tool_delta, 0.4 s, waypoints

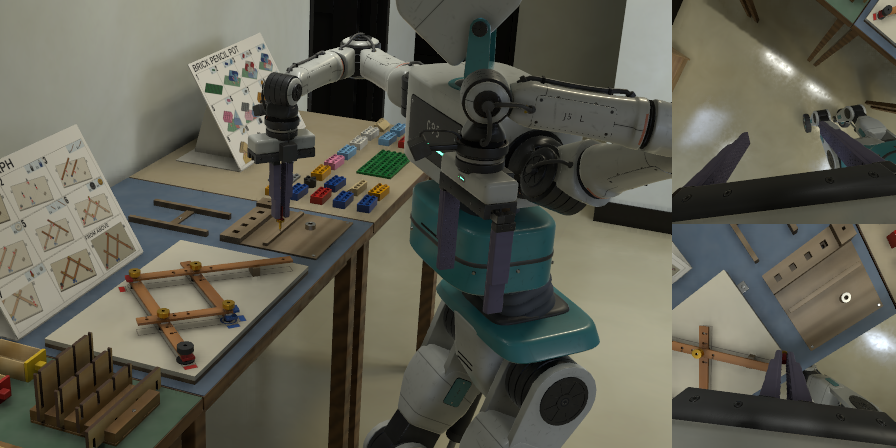R -85 822 2006, 0 100 1, 90 0 43, 9. L 202 622 1288, 0 100 0, -35 0 94, 128. Base. Camera 942, 1 39 92, 100 -4 0

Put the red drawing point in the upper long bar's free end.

R440482518500499499491 L501500500500500500500 B500500500
